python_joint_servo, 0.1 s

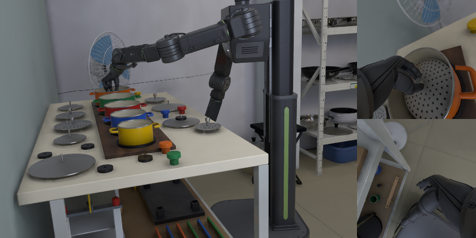R joints 7 21 -54 22 132 -13 23, 276 -277 441, 27 73 -63, 10 -68 -73, 81, tips 13 -10 103, 18 89 104, 3 90 105, -11 90 102, -24 88 86. L joints 75 7 -82 55 67 -50 12, 657 -50 910, 0 0 -100, -78 62 0, 15, tips 12 -25 104, 20 -51 105, 5 -53 105, -9 -36 47, -18 -35 43. Torso joints 730. Base. Camera 352 1622 1177, 0 -97 -24, -100 1 -6
right.servo_j([0.124, 0.364, -0.942, 0.378, 2.296, -0.232, 0.403])
right.gripper.move(0.081)
right.move_thumb(0.013, -0.010, 0.103)
right.move_index(0.018, 0.089, 0.104)
right.move_middle(0.003, 0.090, 0.105)
right.move_ring(-0.011, 0.090, 0.102)
right.move_little(-0.024, 0.088, 0.086)
left.servo_j([1.308, 0.114, -1.432, 0.953, 1.167, -0.866, 0.208])
left.gripper.move(0.015)
left.move_thumb(0.012, -0.025, 0.104)
left.move_index(0.020, -0.051, 0.105)
left.move_middle(0.005, -0.053, 0.105)
left.move_ring(-0.009, -0.036, 0.047)
left.move_little(-0.018, -0.035, 0.043)
torso.move(0.730)
base.move(0.000, 0.000, 0.000)

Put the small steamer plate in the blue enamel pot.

right.servo_j([0.123, 0.364, -0.942, 0.380, 2.296, -0.231, 0.404])
left.servo_j([1.349, 0.151, -1.420, 1.055, 1.156, -0.930, 0.273])
left.gripper.move(0.029)
left.move_thumb(0.013, -0.018, 0.104)
left.move_index(0.020, -0.060, 0.105)
left.move_middle(0.005, -0.060, 0.105)
left.move_ring(-0.009, -0.034, 0.051)
left.move_little(-0.018, -0.033, 0.047)
